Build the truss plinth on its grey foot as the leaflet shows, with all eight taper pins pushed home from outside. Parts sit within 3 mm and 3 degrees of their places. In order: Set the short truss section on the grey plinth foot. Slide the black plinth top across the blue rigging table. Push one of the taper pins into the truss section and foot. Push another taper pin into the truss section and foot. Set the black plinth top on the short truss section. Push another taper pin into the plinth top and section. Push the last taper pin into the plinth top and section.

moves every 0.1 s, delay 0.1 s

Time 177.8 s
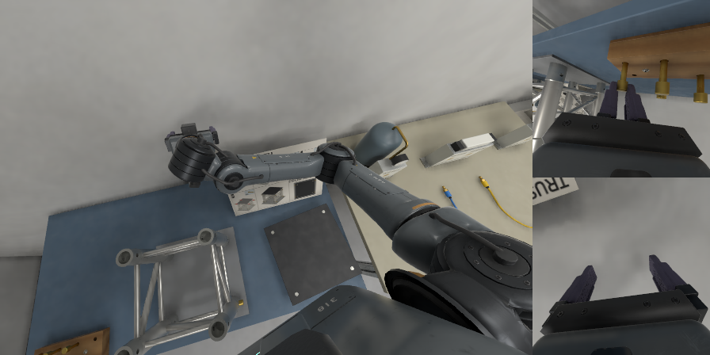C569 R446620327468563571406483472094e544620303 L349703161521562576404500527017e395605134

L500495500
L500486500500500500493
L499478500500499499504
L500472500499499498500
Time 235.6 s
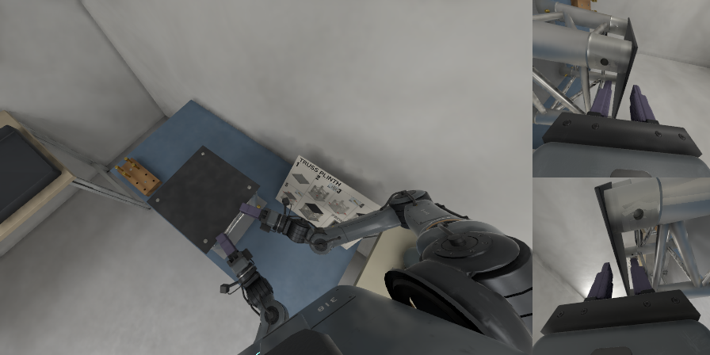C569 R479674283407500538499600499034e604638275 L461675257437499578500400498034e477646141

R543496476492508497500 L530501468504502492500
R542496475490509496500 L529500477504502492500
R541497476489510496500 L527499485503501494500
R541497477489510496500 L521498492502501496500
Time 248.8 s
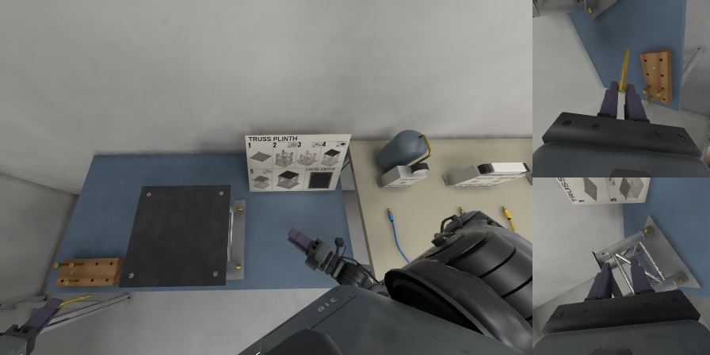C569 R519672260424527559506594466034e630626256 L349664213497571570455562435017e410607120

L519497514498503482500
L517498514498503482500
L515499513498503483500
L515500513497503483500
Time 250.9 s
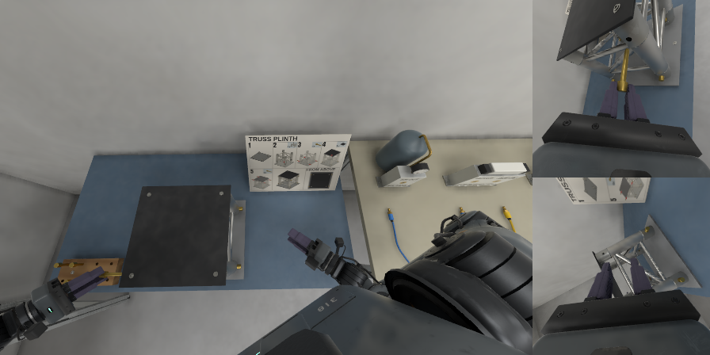C569 R519672260424527559506594466034e630626256 L374666232560556557501571429017e385594146

L511499501500501500500
L512500500
L510500500
L508499500
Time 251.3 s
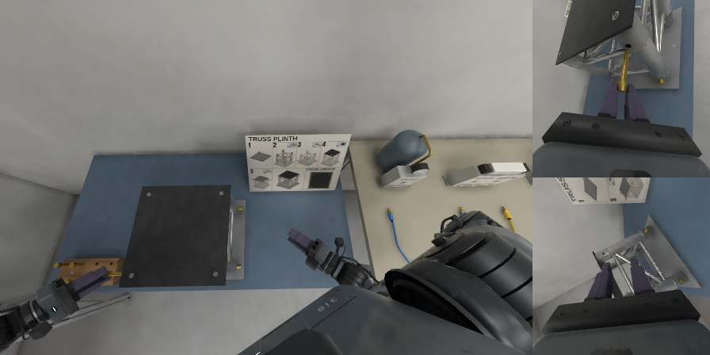C569 R519672260424527559507594466034e630626256 L378666232561556556500571429017e385593144

L507499500
L505499500
L503500500
hold
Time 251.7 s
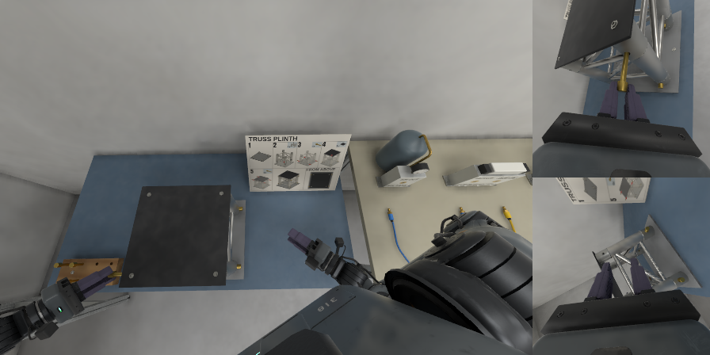C569 R519672260424527559507594466034e630626256 L381665232561556556500571429017e386592142

hold
hold
L508499500
L517499500
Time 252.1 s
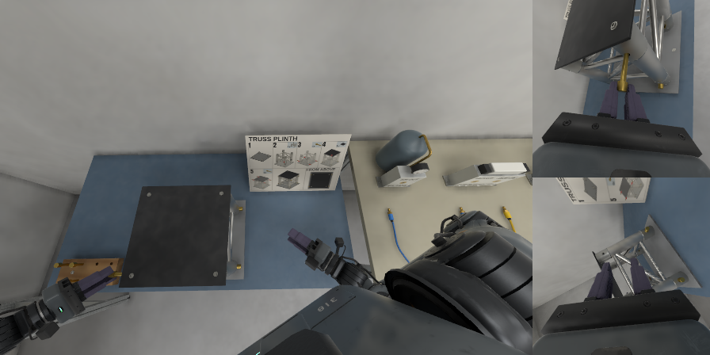C569 R519672260424527559506594466034e630626256 L382665232561556556500571429017e386592141

L522501500
L523501500
L519500500
L514499500
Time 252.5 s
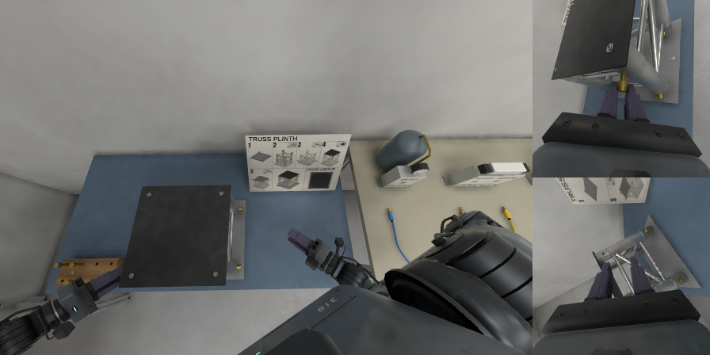C569 R519672260424527559507594466034e630626256 L391666232561556556500571429017e389592136

L508499500e502499496
L504500500
L504500500
hold
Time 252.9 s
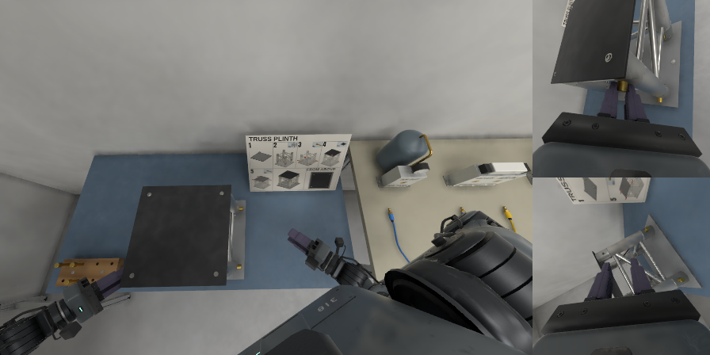C569 R519672260423527559506594466034e630626256 L394665232560556557500571429017e390593134

hold
L503500500500501499517
L501500500
hold
hold
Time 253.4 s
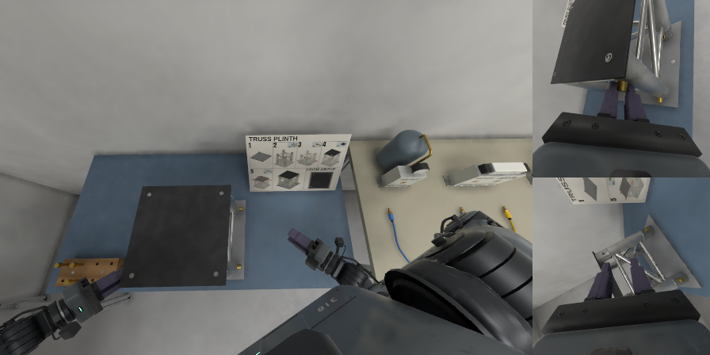C569 R519672260424527559506594466034e630626256 L394665232561556556500571429017e390592135

hold
L499500500
L491497497
L483494494
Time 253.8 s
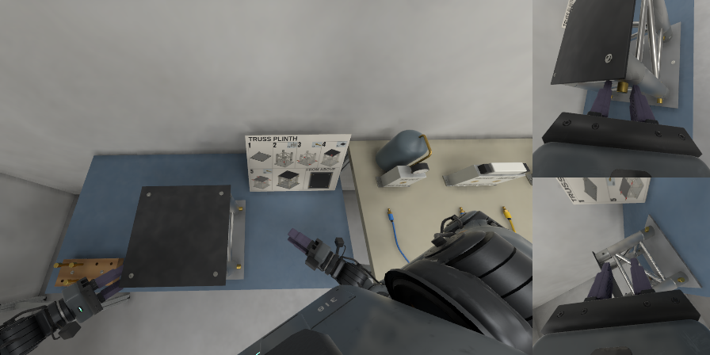C569 R519672260424527559507594466034e630626256 L394665232561556556500571429034e390592135

L472493491499499501500
L464492489499498503500
L459494489498497508500
L457499490497495513500
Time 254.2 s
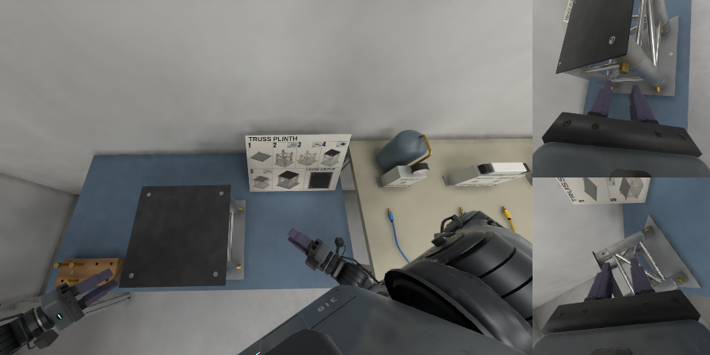C569 R519672260424527559507594466034e630626256 L382662228559558557500570429034e387587137

L459504492496494516500
L463507493496494516500
L464509495497494517500
L464510496497494517500
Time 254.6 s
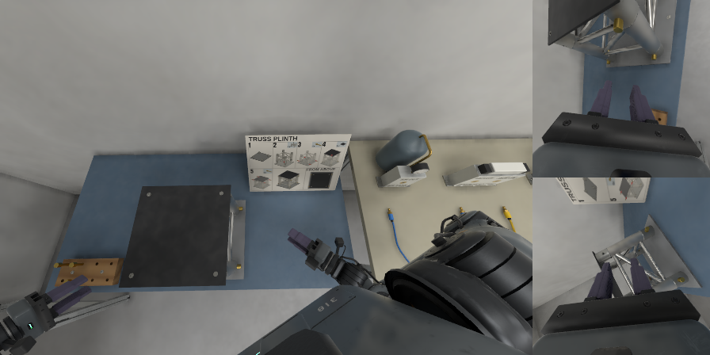C569 R519672260423527559507594466034e630626257 L364663225540571557491565425034e388586135

L464510496497495517500
L463510497498495517500e501499498
L464511498498495517500
L464512498498496518500
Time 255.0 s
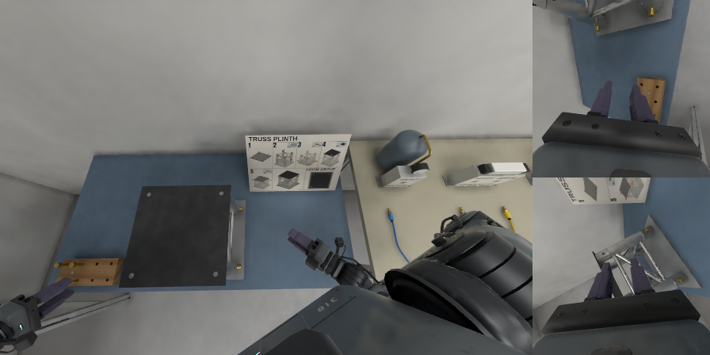C569 R519672260424527559507594466034e630626256 L348668223515581557481559421034e389588134

L464511500498496518500
L464511501498496517500
L463511502497497518500e493493509
L463511503497498518500e493497511
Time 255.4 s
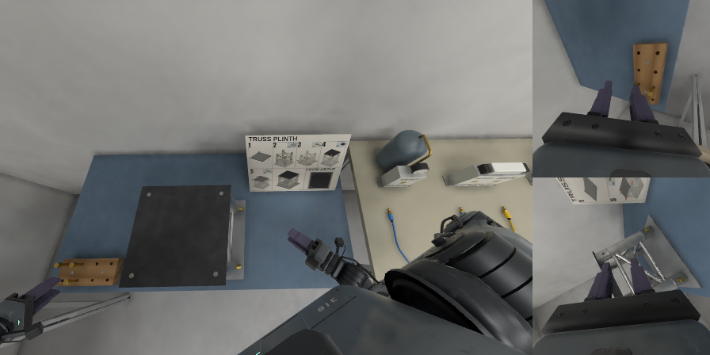C569 R519672260424527559507594466034e630626256 L332673222490583554471550418034e388587135

L464511505497498517500
L466512507497499517500
L467513510497499518500
L467514511496499518500
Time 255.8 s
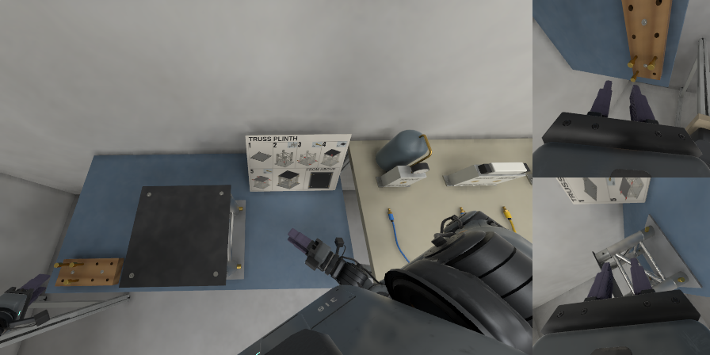C569 R519672260424527559507594466034e630626256 L315678224467580550461536415034e387592140

L468515512495500517500
L469517514495500517500
L472519515494500517500
L475522514494501517500
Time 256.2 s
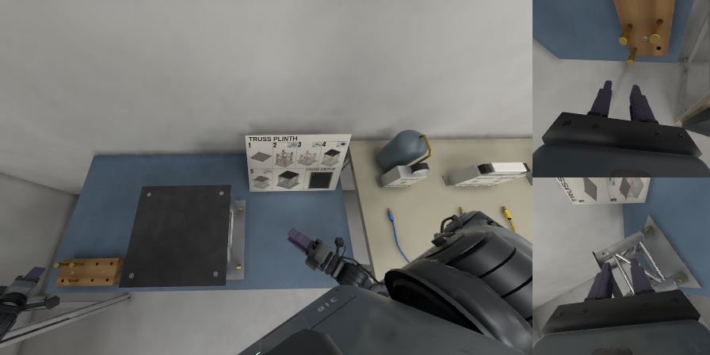C569 R519672260424527559507594466034e630626256 L301685229446572544454519413034e388606149

L480527512494501514500
L486532510495500511500
L493532507
L499530504499500502500
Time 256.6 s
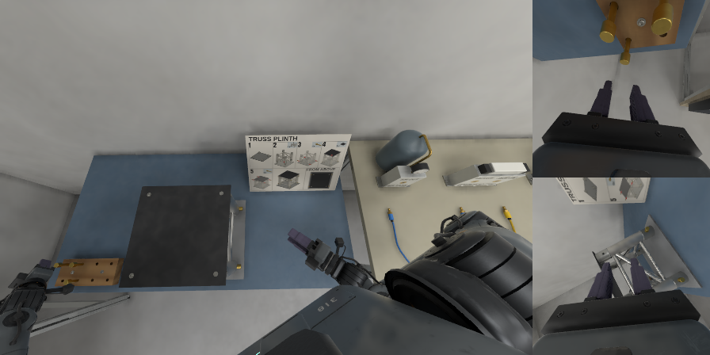C569 R519672260424527559506594466034e630626256 L291696234433563539451502413034e391618164

L500521501
L500513501500500501500
L500508500
L500504500
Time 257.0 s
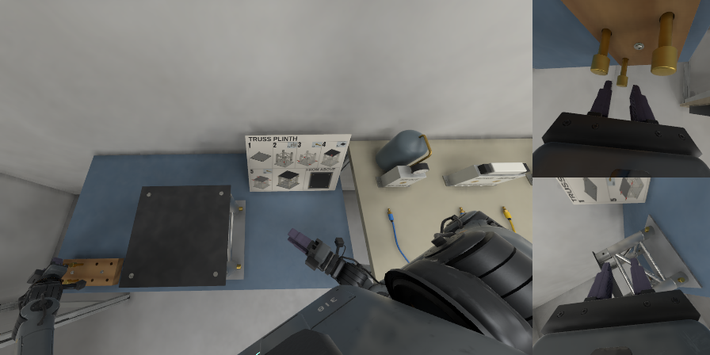C569 R519672260424527559506594466034e630626256 L291706235431562538451500413034e394623174

L500502500
hold
hold
hold
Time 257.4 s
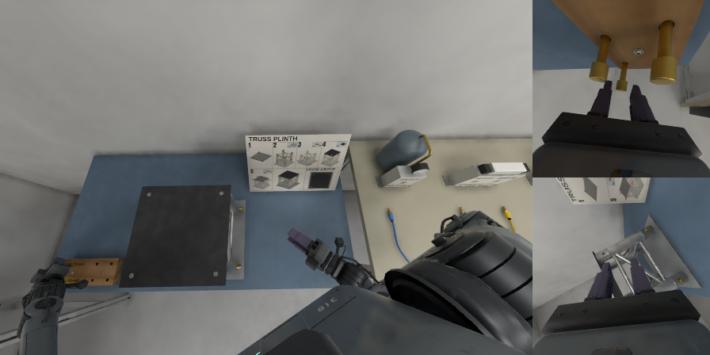C569 R519672260424527559507594466034e630626256 L291708235431562538451500413034e394624175

L500500500500500500476
hold
hold
hold
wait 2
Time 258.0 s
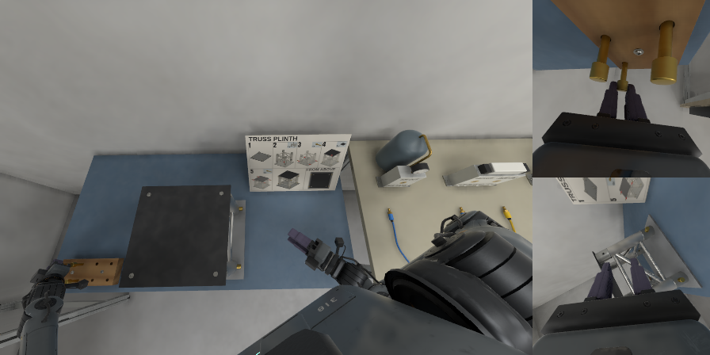C569 R519672260424527559507594466034e630626256 L291708235431562538451500413017e394624175

hold
hold
L500496500500500500504
L500488500
L500478500
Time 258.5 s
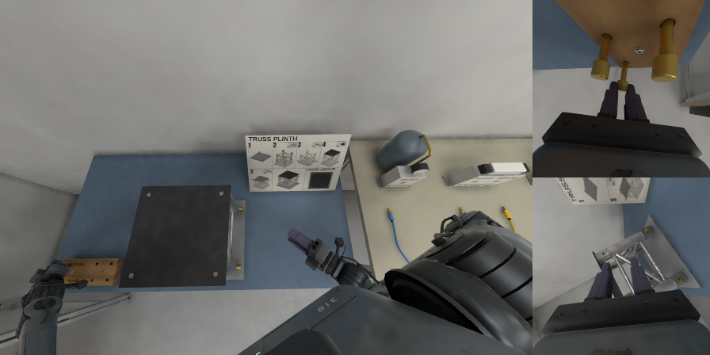C569 R519672261424527559507594466034e630626256 L291706235431562538452500413017e394624174

L500469500501501499500
L504466501504504497500e491480470
L510468502507508494500e491477469
R500500500 L517471503510510492500e493477470
